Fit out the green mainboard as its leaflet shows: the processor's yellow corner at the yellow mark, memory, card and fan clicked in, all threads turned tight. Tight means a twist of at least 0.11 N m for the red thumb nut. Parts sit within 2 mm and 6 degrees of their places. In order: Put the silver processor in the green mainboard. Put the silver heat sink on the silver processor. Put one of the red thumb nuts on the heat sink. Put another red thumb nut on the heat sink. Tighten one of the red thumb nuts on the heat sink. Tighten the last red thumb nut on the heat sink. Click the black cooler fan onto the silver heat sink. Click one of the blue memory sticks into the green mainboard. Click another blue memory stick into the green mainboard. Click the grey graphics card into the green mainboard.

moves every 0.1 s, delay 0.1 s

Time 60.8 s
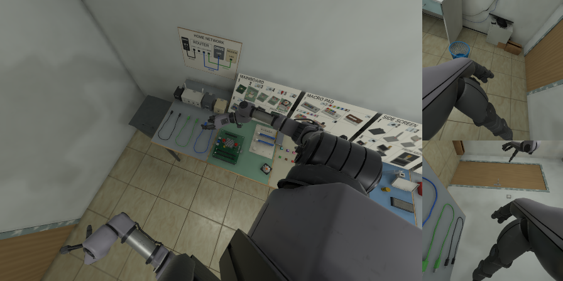C568 R498694362429553547435479427096t515488623i526605624m505606625r489540566l473538559e597629312 L373677208430565529501459591096t515512623i526395624m505394625r484394622l460398603e480651185

hold
hold
hold
R507504497500494495500t500508502i500497501m500497500
R516509493501488489500t500511502i499494501m500494500
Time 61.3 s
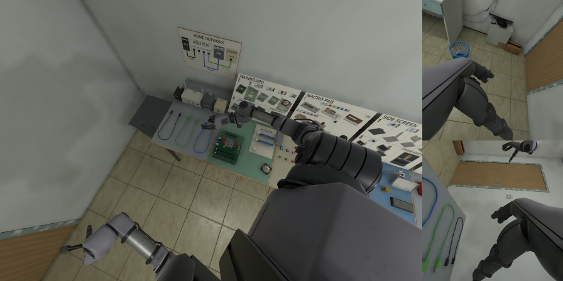C568 R499694357430553548434479428096t515488623i526605624m505606625r489540566l473538559e597629305 L370676206430565531503459591096t515512623i526395624m505394625r484394622l460398603e476651180

R523513490501482484500t500513501i499491501m500491500
R527516487501479481500t500511500i499490500m500490500
R530517486501477479500t500509500i499490500m500489500
R531518486502476478500t500509500i499490500m500489500
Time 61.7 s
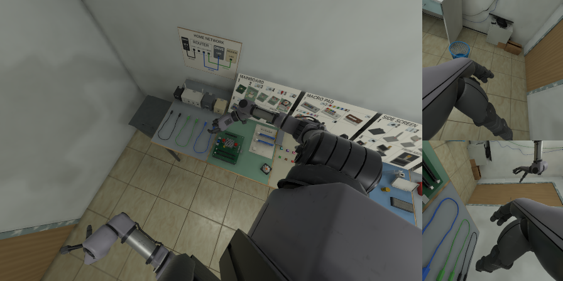C568 R508699352433567533450492414079t515502625i525595626m505597625r489540566l473538559e597627307 L370676206430565531503459591096t515512623i526395624m505394625r484394622l460398603e476651180

R531519485502476478500t500510500i499490500m500489500
R530519485501476478500t500511500i499490500m500489500
R529519485501476478500t500510500i499490500m500489500
R528519484501476478500t500509500i499489500m500489500
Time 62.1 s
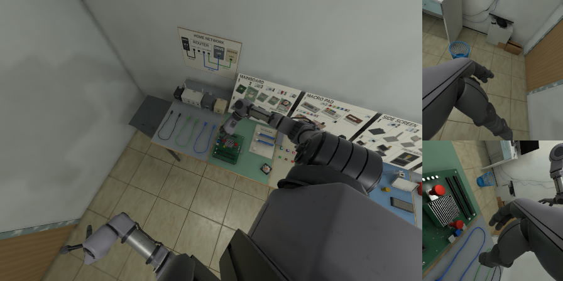C568 R523709344452587511488506401050t515515625i524581626m505581626r489540566l473538559e590632306 L371676206430565531503459591096t515512623i526395624m505394625r484394622l460398603e476651180

R528519483501476477500t500508500i499489500m500489500
R527519483502476478500t500502499i500497499m500497499
R526519484502477479500i500498500m500499500
R524518485501479480500t500502500i500498500m500498500
